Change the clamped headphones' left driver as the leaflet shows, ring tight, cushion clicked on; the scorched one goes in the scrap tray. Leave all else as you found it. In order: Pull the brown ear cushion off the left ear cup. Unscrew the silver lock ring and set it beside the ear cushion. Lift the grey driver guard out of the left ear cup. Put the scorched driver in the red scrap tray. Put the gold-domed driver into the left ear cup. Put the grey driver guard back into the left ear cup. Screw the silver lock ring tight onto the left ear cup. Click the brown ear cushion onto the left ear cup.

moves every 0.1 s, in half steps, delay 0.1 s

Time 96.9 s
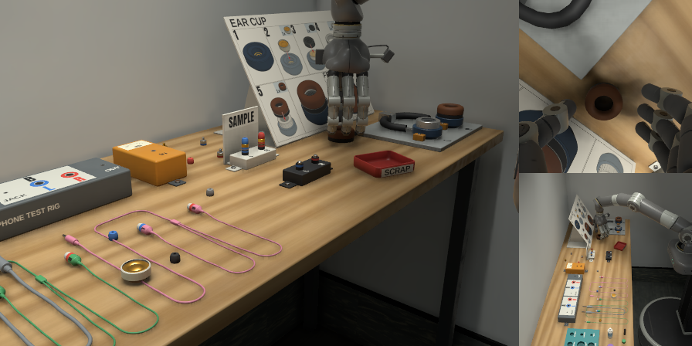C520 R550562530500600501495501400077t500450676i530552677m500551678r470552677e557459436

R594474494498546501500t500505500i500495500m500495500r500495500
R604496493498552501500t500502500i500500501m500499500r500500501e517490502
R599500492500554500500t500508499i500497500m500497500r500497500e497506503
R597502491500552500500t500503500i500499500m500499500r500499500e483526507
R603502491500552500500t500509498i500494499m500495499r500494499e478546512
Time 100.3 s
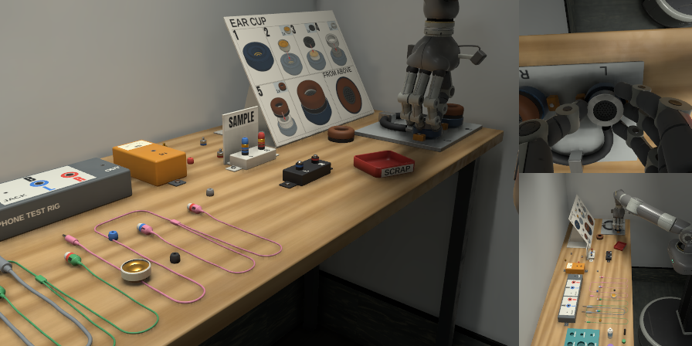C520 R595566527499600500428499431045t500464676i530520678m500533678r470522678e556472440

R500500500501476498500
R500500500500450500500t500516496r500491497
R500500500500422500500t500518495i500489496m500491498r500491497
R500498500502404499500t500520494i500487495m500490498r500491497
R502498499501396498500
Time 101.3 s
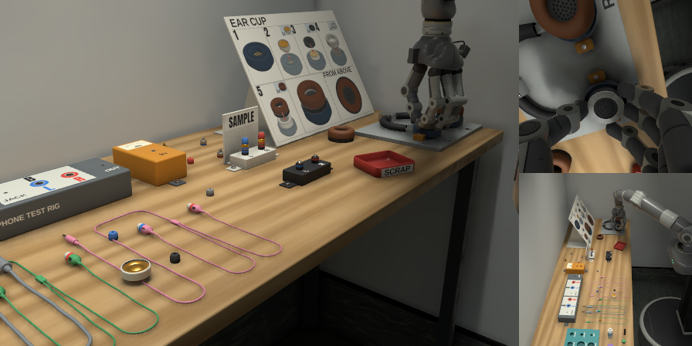C520 R595566527501600499570499428045t500466675i530525680m500534678r470512675e566460440

R505500503501394502500
R505500503501396502500
R503500503501396502500i500479492
R503500503501394502500
R501500504501394502500
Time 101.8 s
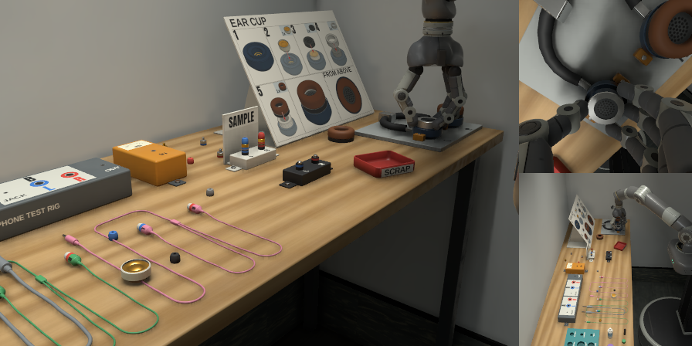C520 R595566527501600500599499511045t500466676i530525680m500534678r470511675e574455440

R501500504501394502500
R501500502499394502500
R499500502499396502500
R499500502499396502500
R498500501498394501500
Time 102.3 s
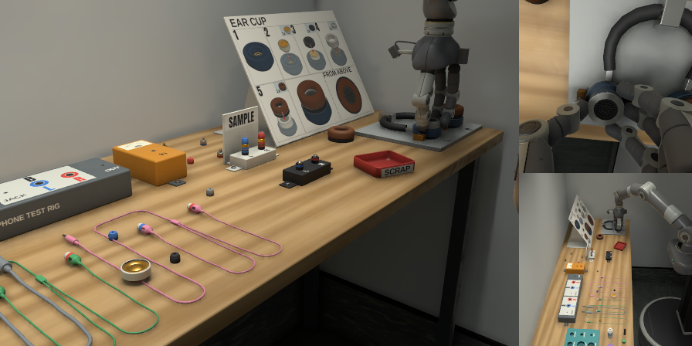C520 R596566527500600500543499590045t500466676i530524679m500534678r470511675e583452440

R498500501498394501500
R496500501498396501500
R496500499498396501500
R496500499498396501500
R497500497498394501500
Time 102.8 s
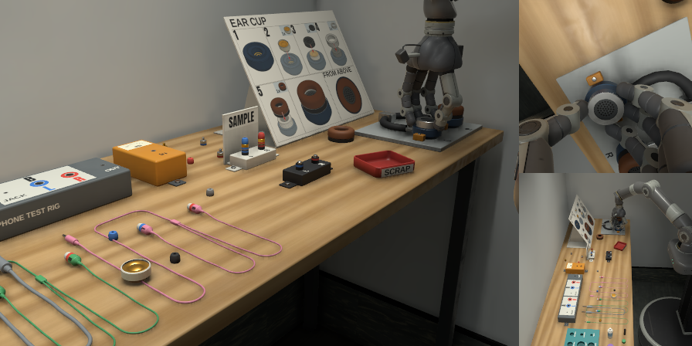C520 R596566527500600501445500584045t500466676i530524679m500534678r470511675e591451440

R497500497498394501500
R497500497498396501500
R497500497499396498500
R497502497499396498500
R499500496499396498500
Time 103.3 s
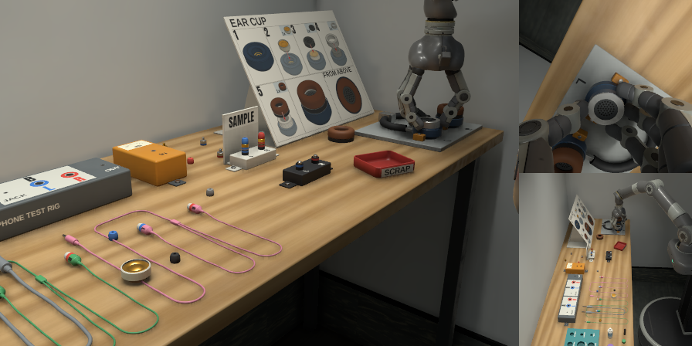C520 R595566528500600501400500497045t500466676i530524679m500534678r470511675e599451440

R499500496500394500500
R499502496500398500500
R501502496499416498500
R501500496499438498500t500514496i500486495m500492499
R501500496500466500500t500505499i500496499m500497500
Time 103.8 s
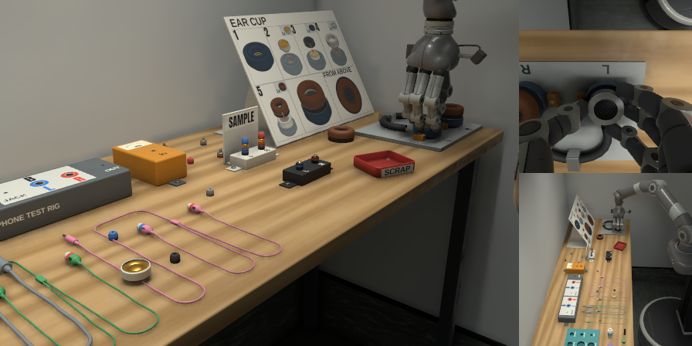C520 R595566528500600500440500420045t500466676i530523679m500534678r470511675e604453440

Rt500499500i500501500m500501500r500501500
R501500498t500498500i500502500m500502500r500503500
Rt500497500i500504500m500504500r500504500
Rt500496500i500505500m500504500r500505501
R501500498t500489500i500517499m500509500r500522502
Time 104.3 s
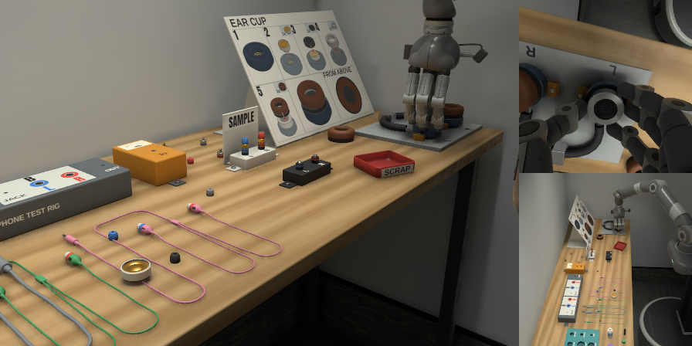C520 R595566527500600500448500414051t500462676i530526679m500537678r470514675e605452439

Rt500492500i500514499m500506500r500525503
Rt500497500m500502500r500527502
R500498500t500501500m500498500r500512501
R500496500t500502500r500504500
R500496500500508500500r500499500
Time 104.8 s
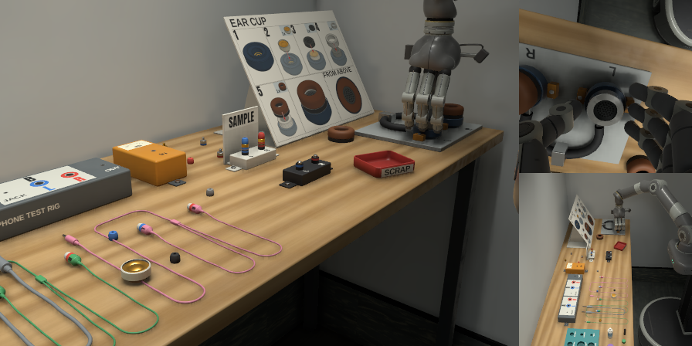C520 R595565527500600500448500415062t500456676i530541678m500541678r470542678e605452439

R499498498500532500500
R499498498500558500500
R498498501500582500500
R500500500500600500500
R500500500499604498500
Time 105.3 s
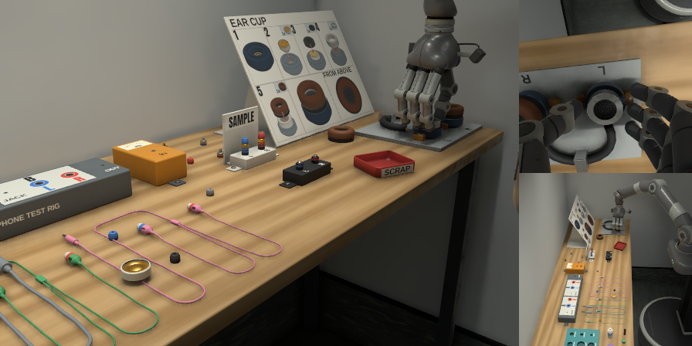C520 R595565527500600500412500452061t500457676i530541678m500541678r470541678e601451439

R500500500499604498500
R500500500500604500500
R500500500500604500500
R500500500500604500500
R499500498500604500500
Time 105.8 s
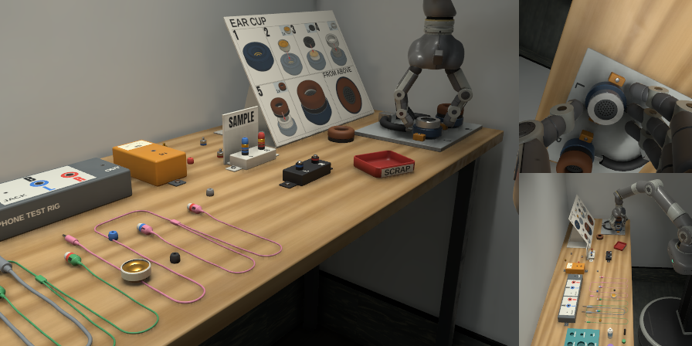C520 R595565527500600500419500558061t500457676i530541678m500541678r470541678e593451440

R499500498500604500500
R500498500500604500500
R500500500500604500500
R500500500500602500500
R499500498500602500500
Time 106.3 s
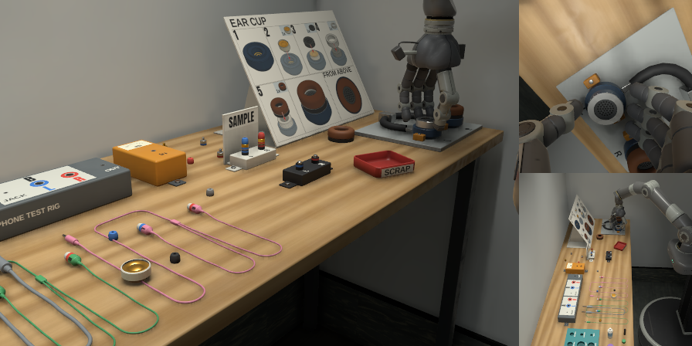C520 R595565527500600500497500600061t500457676i530541678m500541678r470541678e585451440

R500500500500604500500
R500500500500604500500
R500500500500604500500
R500500500499604498500
R500500500499602498500
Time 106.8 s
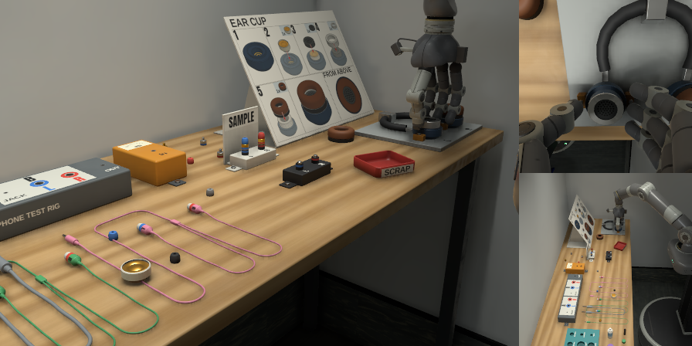C520 R595565527500600500583500555061t500457676i530541678m500541678r470541678e576454440

R500500500502604499500
R499500498502604499500
R499500498500604500500
R500500500500604500500
R500500500500604500500
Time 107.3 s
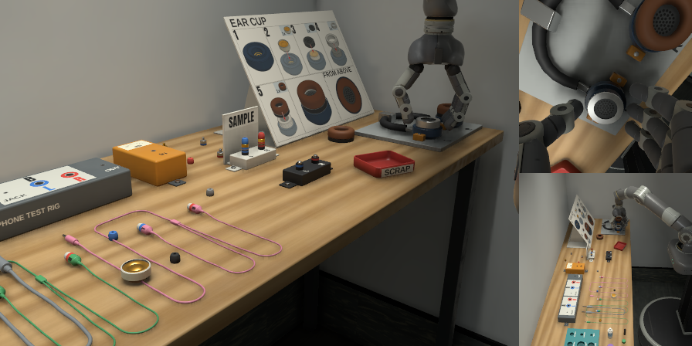C520 R595565527500600500591500458061t500457676i530541678m500541678r470541678e568458440

R500500500500602500500
R500500500500602500500
R500500500500604500500
R500500500500604500500
R500500500499604498500
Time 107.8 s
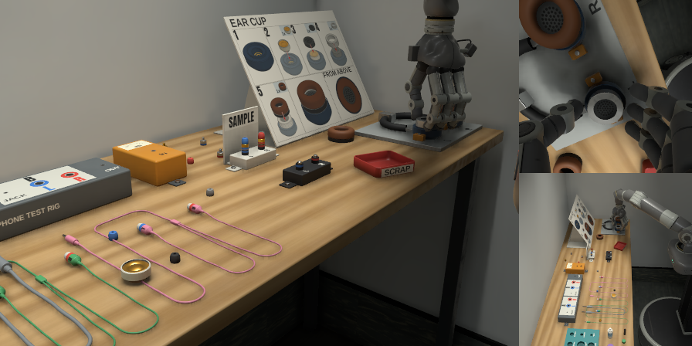C520 R595565527500600500502500400061t500457676i530541678m500541678r470541678e561465440

R500500500499604498500
R500500500500596500500
R499500498500576500500
R502500499500552500500t500507500i500493500m500493500r500494500
R500502500500526500500t500512500i500488500m500488500r500488500
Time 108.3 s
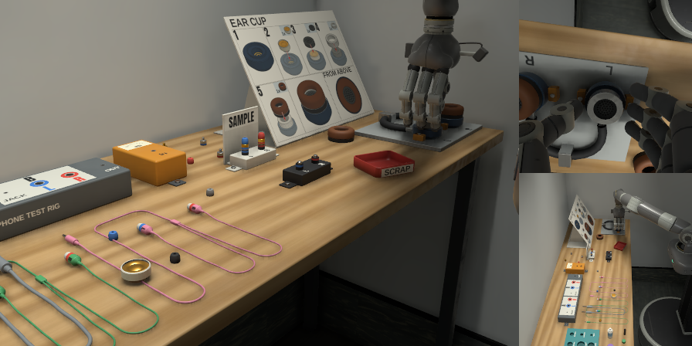C520 R595565527500600500432500427061t500457676i530541678m500541678r470541678e556471440

R500502500t500512500i500488500m500488500r500488500
Rt500512500i500488500r500488500
Rt500499499i500495500m500501499r500496500
R499504498i500495500r500495500
R498504499i500495500m500500499r500495500
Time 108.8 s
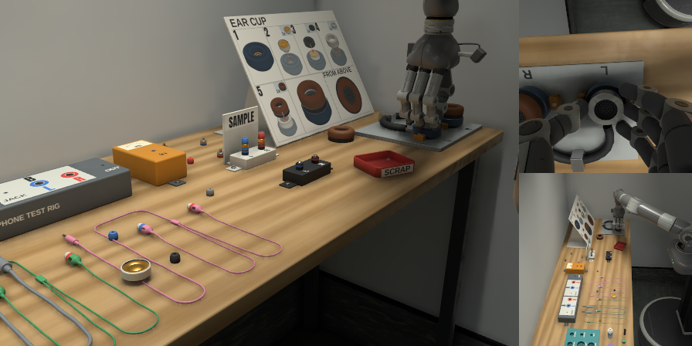C520 R595565527500600500427500431048t500464677i530526678m500535679r470527678e556471440

Ri500495500
R500500500i500495500r500495500
Ri500495500r500495500
Ri500495500r500500501
Rt500504499i500498499m500497499r500498499
Rt500510498i500495498m500495499r500496498
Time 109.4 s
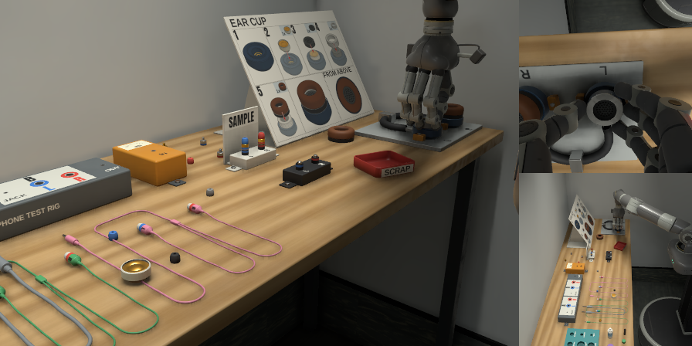C520 R595566527500600500427500431047t500463675i530520679m500533678r470522678e556472440

Rt500513497i500494497m500493499r500494497
Rt500510498i500495498m500495499r500495498
Rt500509498m500496499
hold
R500500500500490500500
R500500500500468500500
R500498500502442499500
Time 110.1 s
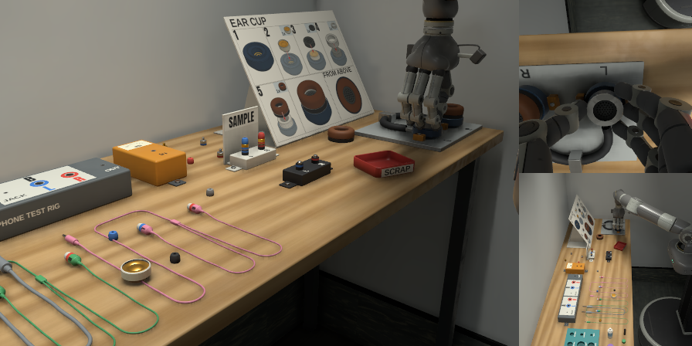C520 R595566527500600499436500423046t500464675i530521678m500533678r470521678e557471440

R500498500502416499500
R502500499500400500500i500491497r500497499
R502500499500396500500t500511498m500495499r500496499
R504498499500396500500t500512497m500494499r500496499
R502498499500396500500t500513497
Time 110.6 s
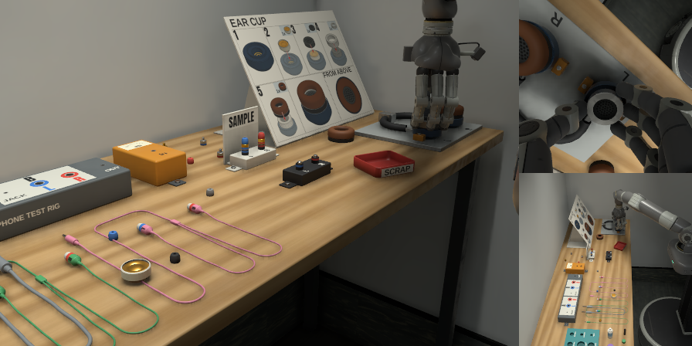C520 R595566527500600500512500401046t500464675i530523679m500533678r470518677e562464440

R500500500500396500500t500514497i500490497m500492499r500496499
R500500500500396500500
R500500500501394502500m500491498
R499500498501394502500
R500500500500396500500
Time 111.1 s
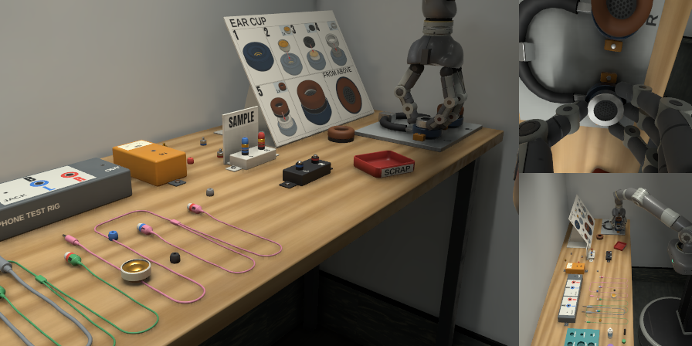C520 R595566527500600500591500459045t500465675i530521679m500533678r470516676e570457440

R500500500500396500500
R500500500501396502500
R500500500499396502500
R500500500498396501500
R500500500500396500500
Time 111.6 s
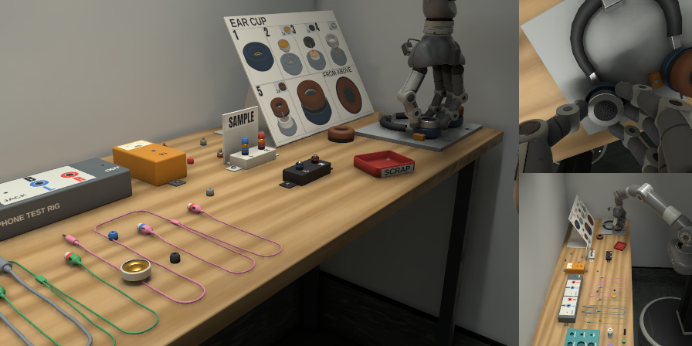C520 R595566527500600500583500555045t500465675i530522679m500534678r470516677e578453440

R499500498500396500500
R499500498498396501500
R500500500498396501500
R500500500498394501500
R500500500500394500500
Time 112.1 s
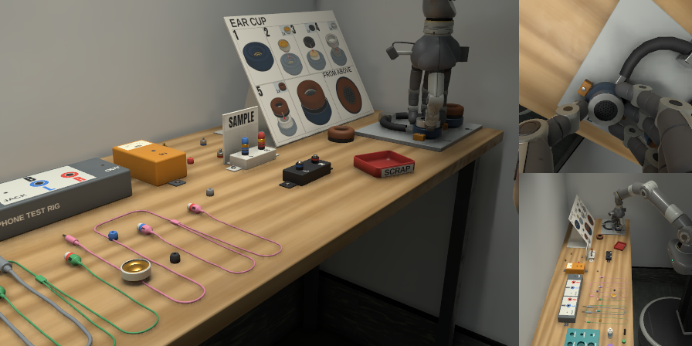C520 R595565527500600500486500599045t500465675i530521679m500534678r470516677e587451440

R500500500500396500500
R499500498498396501500
R500500500498396501500
R500500500500396500500
R499500498500396500500
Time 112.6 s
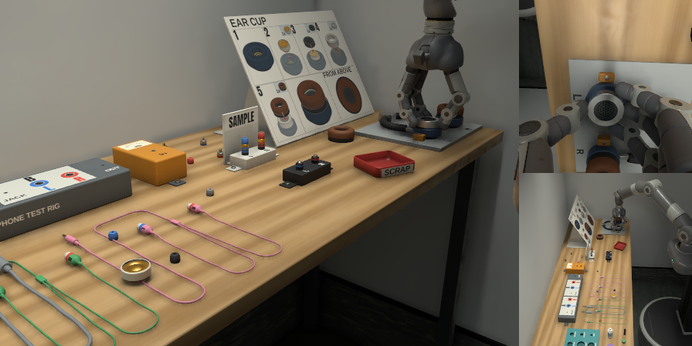C520 R595565527500600500413500550045t500465675i530523679m500534678r470516677e595451439

R498500499499396498500
R498500499499394498500
R499500498500394500500
R499502498500396500500
R499500498500404500500
